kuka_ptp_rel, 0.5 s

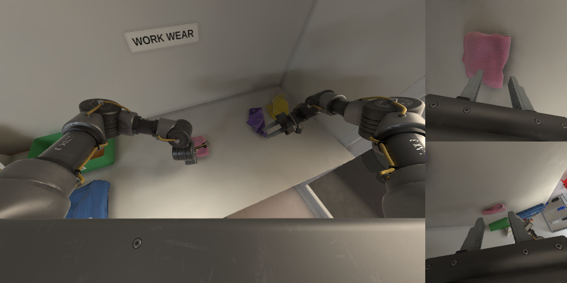R joints 77 37 -113 52 -44 60 30, 579 -287 152, -14 77 -62, -99 -7 14, 45. L joints 72 16 -107 107 -70 -51 -82, 488 98 98, 47 -5 -88, -88 -16 -45, 48. Torso joints 842. Base. Head 0 56. Camera 121 0 746, 56 0 -83, 0 -100 0

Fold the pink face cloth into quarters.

R: PTP_REL {A1 0.10, A2 0.18, A3 0.21, A4 0.45, A5 -0.13, A6 -0.34, A7 0.10}
L: PTP_REL {A1 7.25, A2 -2.19, A3 -0.19, A4 -8.97, A5 0.66, A6 22.02, A7 -11.72}
